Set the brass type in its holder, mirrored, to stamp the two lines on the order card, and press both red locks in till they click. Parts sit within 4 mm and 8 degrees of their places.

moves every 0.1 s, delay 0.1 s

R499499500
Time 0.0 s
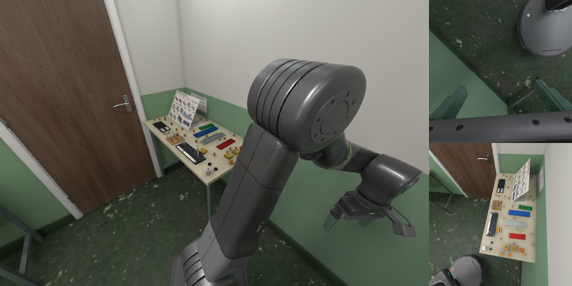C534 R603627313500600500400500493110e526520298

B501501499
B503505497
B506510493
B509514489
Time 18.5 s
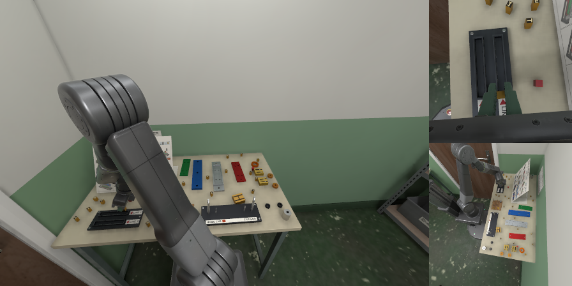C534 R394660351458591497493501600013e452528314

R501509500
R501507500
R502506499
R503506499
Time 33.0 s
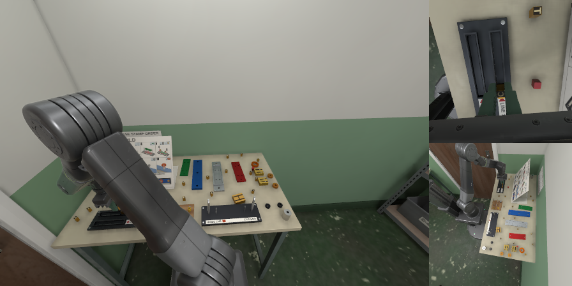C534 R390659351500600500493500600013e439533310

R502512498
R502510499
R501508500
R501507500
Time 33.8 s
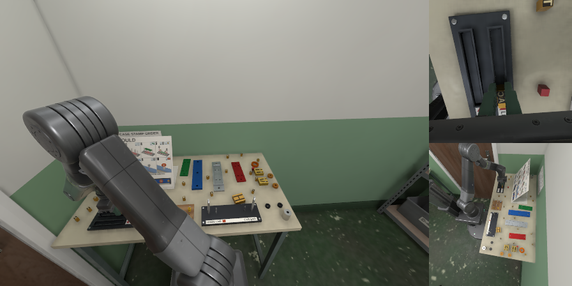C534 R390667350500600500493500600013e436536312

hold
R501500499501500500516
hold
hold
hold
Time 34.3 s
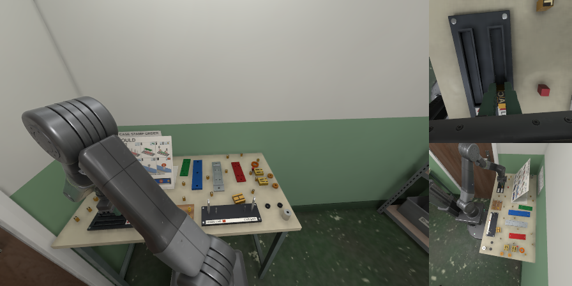C534 R390667350500600501493499600029e436536312

hold
R501499500
R502493501
R503483501
R513477506501497500500
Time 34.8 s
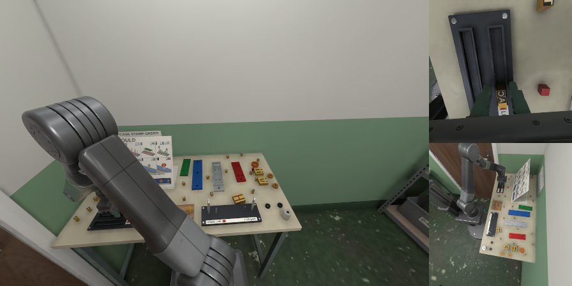C534 R391665350500600501493499600029e438535311

R528476515502494499500
R541482522503492498500
R547491525504491497500
R550498526504490497500
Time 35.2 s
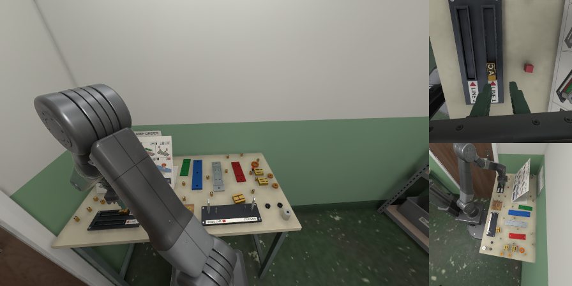C534 R404656358501600504484496599029e449529312

R550499526503490497500
R551499526503491497500
R550499527504491497500
R550500527504491497500
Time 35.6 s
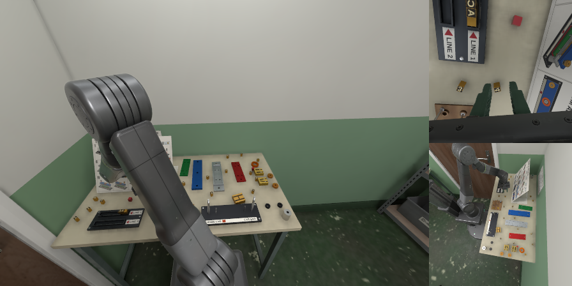C534 R425656369505599509469493595029e458526317

R550500526503491497500
R551499526503491497500
R550499528503491496500
R549499530504491496500
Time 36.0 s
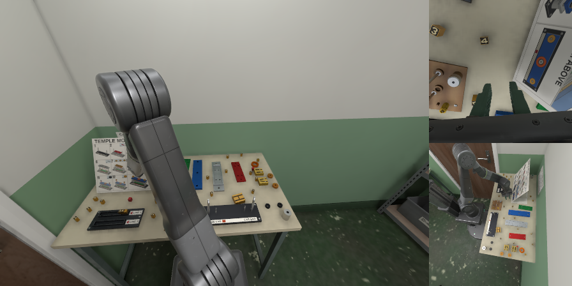C534 R447656381507599514456490589029e466525322

R546499532504491496500
R544499535503491496500
R542500538503491496500
R541500540503491496500
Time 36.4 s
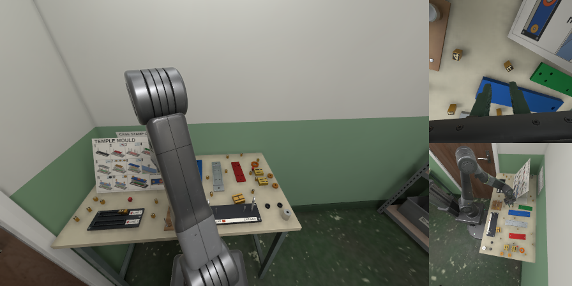C534 R466656395510598520444489582029e473526330

R539499541503492496500
R538499542503492495500
R538499542503491495500
R539499542503491495500
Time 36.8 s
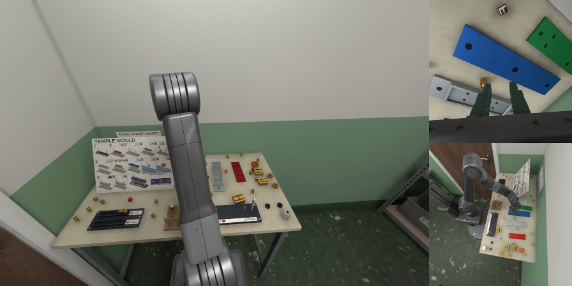C534 R483656413513596524433490573029e479531340

R539499542503491495500
R538498541503491495500
R538498541503492495500
R538499541503492495500
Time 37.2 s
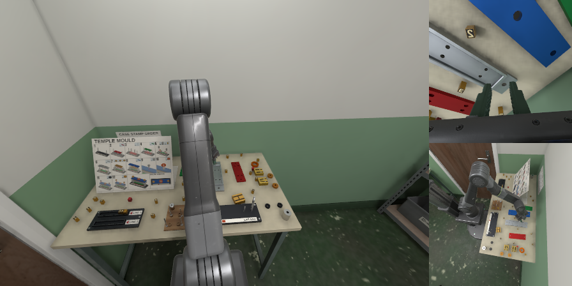C534 R500656431516594530423493563029e486536350

R538499542503491495500
R537500539502492495500
R534501536502493495500
R528503529502494496500
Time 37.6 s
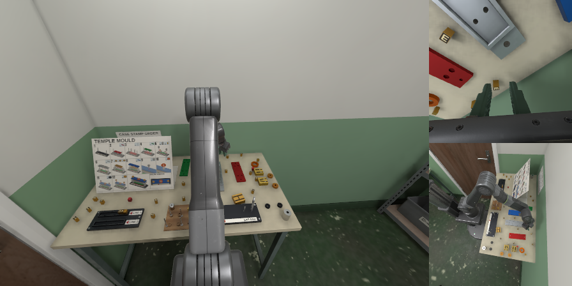C534 R516656448518592534415497553029e493544360

R520504519502496497500
R511503510501497498500
R504501503
hold
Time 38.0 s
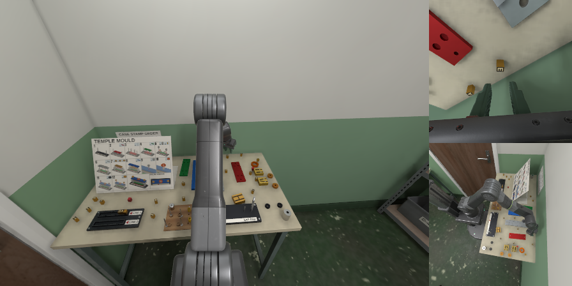C534 R524658456520591537412500548029e496548363

hold
R499499499
hold
hold
R498499499
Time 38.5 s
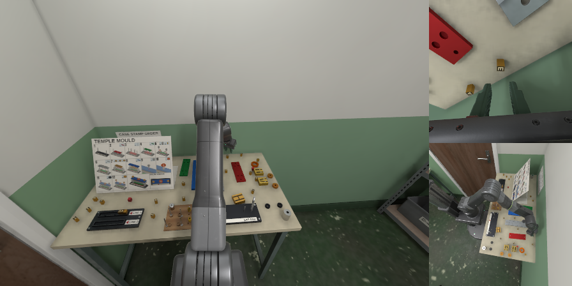C534 R524658456520591537412500548029e496548363

hold
hold
hold
R499506498
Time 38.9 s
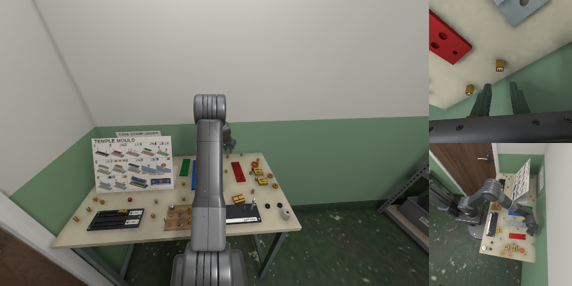C534 R523658456520591537412500548029e496548363

R498513498500501500500
R498517499
R499516499
R500514499
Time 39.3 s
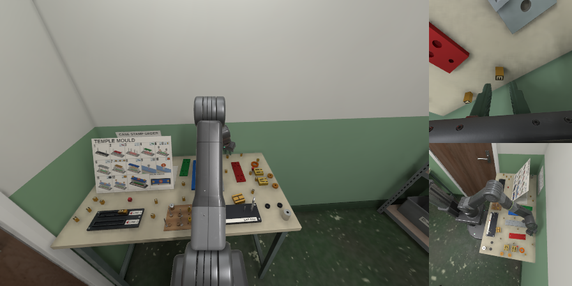C534 R523665456520591537413500548029e496551366

R500509500
R500504499
hold
hold
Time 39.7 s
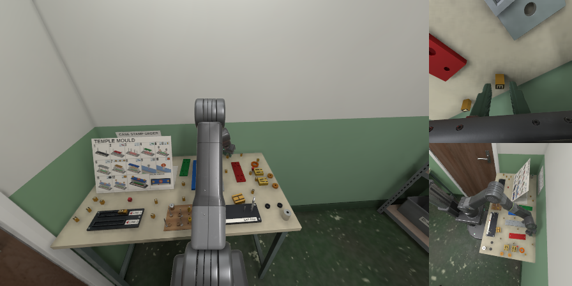C534 R523667456520591537413500548029e496553367

hold
R500500500
R501500501501500499500
hold
hold
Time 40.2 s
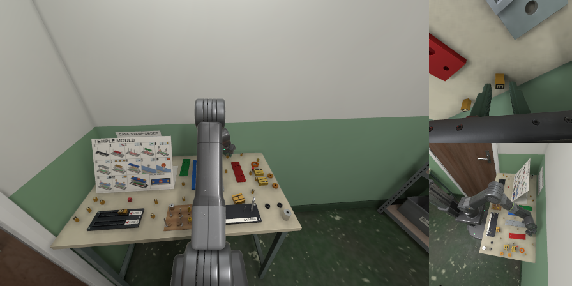C534 R523668456521590537413500548029e496553367

hold
R500499499500500500472
hold
hold
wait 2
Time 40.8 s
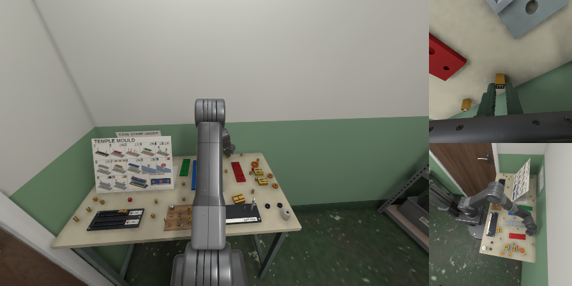C534 R523668456521590537413500548013e496553367

hold
R499493499
R499483498499499500500
R494473493497494500500
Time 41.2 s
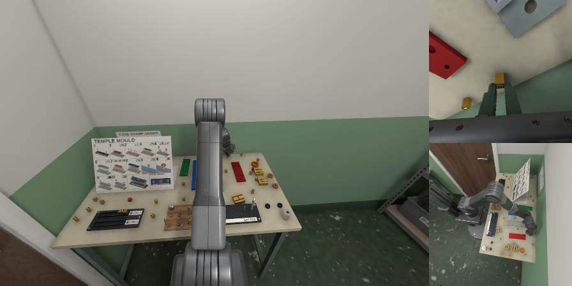C534 R523665456521591537412500548013e496551366

R486466485495488499500
R477470476494485499500
R469481468494484499500
R466492464494483499500
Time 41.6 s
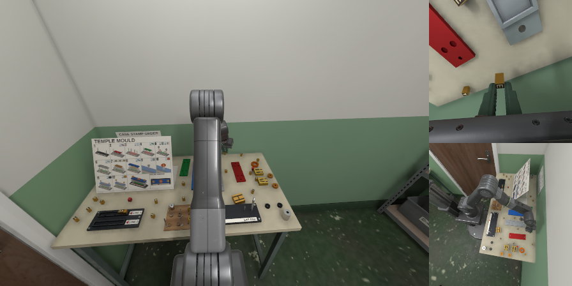C534 R514653447515593533404505529013e492541356

R464497462494483500500
R464499462495483500500
R464500462495483500500
R464500462495483501500
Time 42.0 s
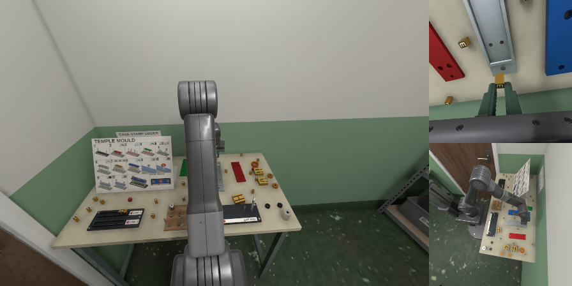C534 R498653430507595529400507503013e487534346

R464500462495483501500
R464500462496483501500
R464500462496482501500
R464499462497482501500
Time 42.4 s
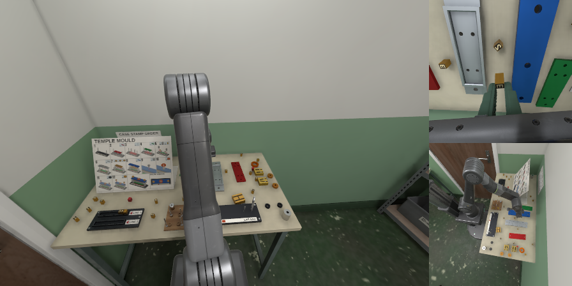C534 R483653414499597524403505476013e482528337

R464499462497483502500
R464499462497483502500
R464500462497482502500
R463500464498482503500
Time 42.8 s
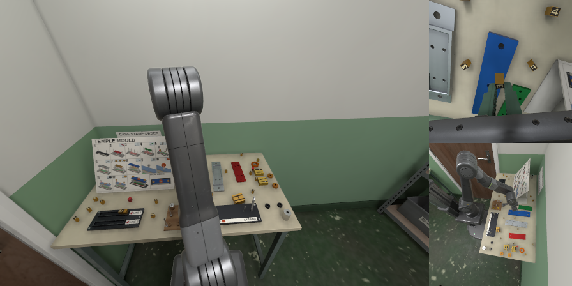C534 R467653398492598519413502451013e478525328

R461499466499482503500
R459499468499482503500
R457499470499483503500
R456499473499483503500
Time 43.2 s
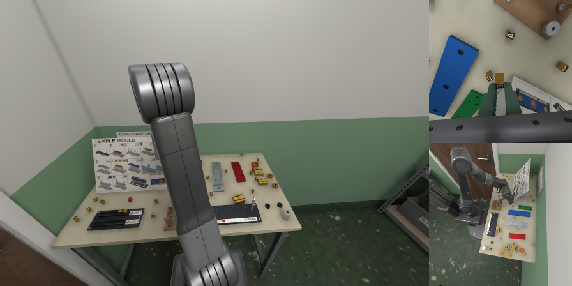C534 R449653384483598514428498430013e474522321

R455499475499482503500
R454499476500482504500
R454499476501483505500
R454499476501483505500
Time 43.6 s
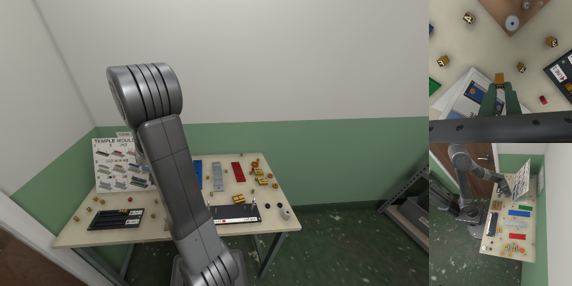C534 R429653374476597509450495414013e468523316

R454499476501483505500
R454499476501482505500
R454499476502483505500
R453499476502483505500
